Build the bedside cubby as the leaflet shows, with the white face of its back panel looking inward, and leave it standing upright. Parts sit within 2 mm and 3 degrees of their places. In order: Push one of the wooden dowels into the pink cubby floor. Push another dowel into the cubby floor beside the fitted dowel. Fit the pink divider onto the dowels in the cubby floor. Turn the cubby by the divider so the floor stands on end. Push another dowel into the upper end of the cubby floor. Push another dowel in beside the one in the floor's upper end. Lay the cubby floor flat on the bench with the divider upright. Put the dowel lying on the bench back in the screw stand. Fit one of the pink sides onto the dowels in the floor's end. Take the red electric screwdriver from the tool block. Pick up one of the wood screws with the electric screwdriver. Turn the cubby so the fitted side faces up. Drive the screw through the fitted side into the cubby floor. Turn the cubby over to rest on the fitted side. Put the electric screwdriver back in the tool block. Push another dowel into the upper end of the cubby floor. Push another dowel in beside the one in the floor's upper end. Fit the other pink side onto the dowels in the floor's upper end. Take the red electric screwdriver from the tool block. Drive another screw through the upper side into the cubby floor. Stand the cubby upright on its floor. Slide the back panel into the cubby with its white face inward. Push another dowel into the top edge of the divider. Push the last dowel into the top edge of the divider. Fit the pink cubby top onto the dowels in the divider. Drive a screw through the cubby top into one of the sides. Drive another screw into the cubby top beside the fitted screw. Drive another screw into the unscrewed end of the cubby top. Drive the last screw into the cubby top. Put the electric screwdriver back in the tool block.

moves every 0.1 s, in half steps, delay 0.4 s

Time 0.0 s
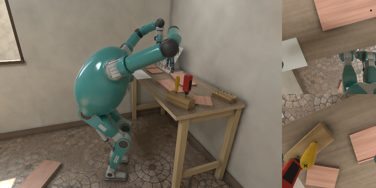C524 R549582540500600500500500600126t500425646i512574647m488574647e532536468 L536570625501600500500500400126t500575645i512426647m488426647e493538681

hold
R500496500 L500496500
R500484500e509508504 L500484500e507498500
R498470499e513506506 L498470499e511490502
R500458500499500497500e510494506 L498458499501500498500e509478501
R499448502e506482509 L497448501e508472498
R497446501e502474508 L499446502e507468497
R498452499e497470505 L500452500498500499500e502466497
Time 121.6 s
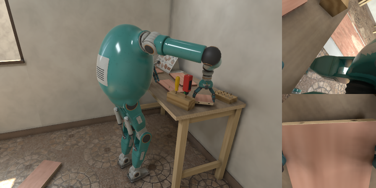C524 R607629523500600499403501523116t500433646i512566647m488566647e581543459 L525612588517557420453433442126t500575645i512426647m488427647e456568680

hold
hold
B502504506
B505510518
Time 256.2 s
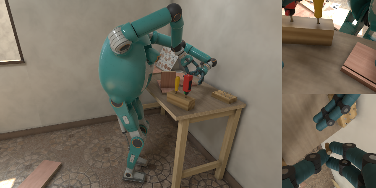C524 R596593549564574478577438515000t500492645i512508647m488502644e542496511 L596608567426542448440493580126t500575645i512426646m488426647e579556629

B508499572
B508500570
B507500564
B506500556
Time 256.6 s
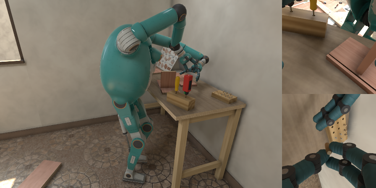C524 R597593569567574489573438528000t500492645i512508647m488502644e552496523 L594608586436542436427493568126t500575645i512426646m488426647e566556646

B505500546
B503500533
B502500518
hold
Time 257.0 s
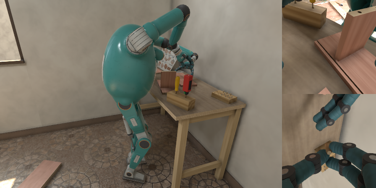C524 R595593590567574502566438542000t500492645i512508647m488502644e559496536 L588608607450542424415493552126t500575645i512426646m488426647e548556660

hold
hold
hold
hold
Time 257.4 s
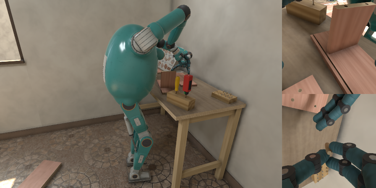C524 R593593597567574507563438546000t500492645i512508647m488502644e561496541 L585608613455542421412493547126t500575645i512426646m488426647e542556664

R521504473503514509500
R541510446508528515500
R557520428511538522500
R566528424512544524500e549520437
R571536425512546526500e547530437
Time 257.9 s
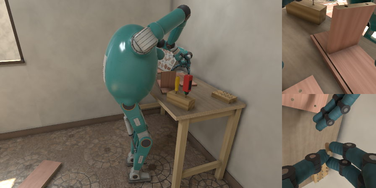C524 R593593596567574506564438545000t500492645i512508647m488502644e563496539 L585608613455542421412493547126t500575645i512426646m488426647e542556663

R571542429514544527500e545542437
R573546429514544525500e543550434
R572548431514544525500e541558440
R570552433514544525500e536564443
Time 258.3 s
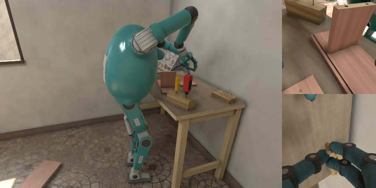C524 R608600579551586493586450514000t500492645i512508647m488502644e573500525 L585608613455542421412493547126t500575645i512426646m488426647e542556664

R572546435514542523500e527564448
R563544442515538519500e519562459
R553538450513532516500
R541530460510524512500
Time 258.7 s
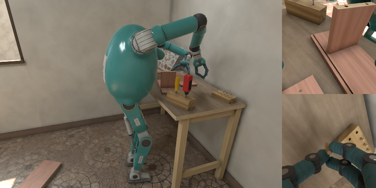C524 R622609565532594489593466483000t500492645i512508647m488502644e582513512 L585609613455542421412493547126t500575645i512426646m488426647e542556664

R529522472507518509500
R514512486503510505500
R505504497
hold
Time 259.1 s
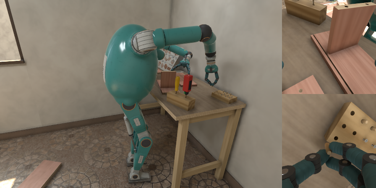C524 R635619552515599492587484454000t500492645i512508647m488502644e585526504 L585608613455542421412493547126t500575645i512426646m488426647e542556663

hold
hold
R501510504
R505518507498500502500
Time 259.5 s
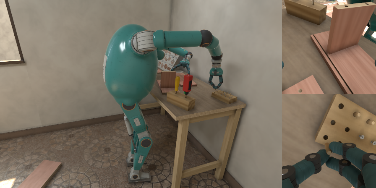C524 R637621550512599493585486450000t500492645i512508647m488502644e585528504 L585608613455542421412493547126t500575645i512426646m488426647e542556663

R503520507
R501516504
hold
hold
R500500500
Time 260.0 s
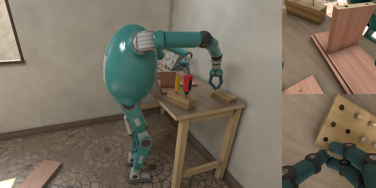C524 R637624551511599492585486450000t500492645i512508647m488502644e585532506 L585608613455542421412493547126t500575645i512426646m488426647e542556663

hold
hold
hold
R500504500500500502500
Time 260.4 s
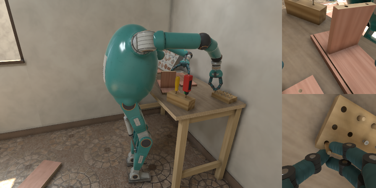C524 R638625551511599492585486450000t500492645i512508647m488502644e585533507 L585608613455542421412493547126t500575645i512426646m488426647e542556663

R502506500
hold
R500502500
R498504500
hold
R500504500
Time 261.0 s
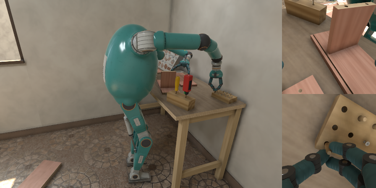C524 R638626551511599492585487450000t500492645i512508647m488502644e585534507 L585608613455542421412493547126t500575645i512426646m488426647e542556663

R502504500
R500506500
R500506500
R500506500
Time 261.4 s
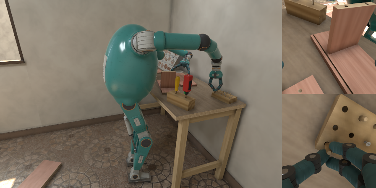C524 R638626551511599492585487450000t500492645i512508647m488502644e585534507 L585608613455542421412493547126t500575645i512426646m488426647e542556663

R500506500
R500506500
R500506500
R500506500t500507498i500488494
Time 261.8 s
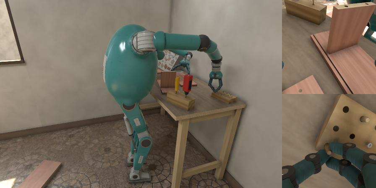C524 R638628551511599492585487450000t500492645i512508647m488502644e585535508 L585608613455542421412493547126t500575645i512426646m488426647e542556663

hold
hold
hold
Rt500503499i500494498m500499500
